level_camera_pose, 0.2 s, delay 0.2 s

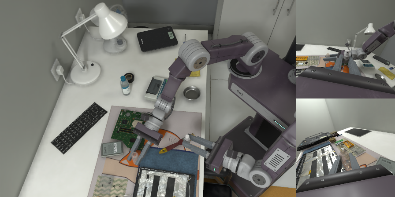R -141 1024 417, -50 37 -78, -84 -1 54, 28. L 73 887 428, -82 18 54, 55 0 83, 23. Camera 1109, -7 82 57, 100 8 0
R465756354450537422416499554028 L518722357418518554555500583023

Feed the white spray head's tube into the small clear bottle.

R487756355462537415409500541022 L518722357418518554555500583017
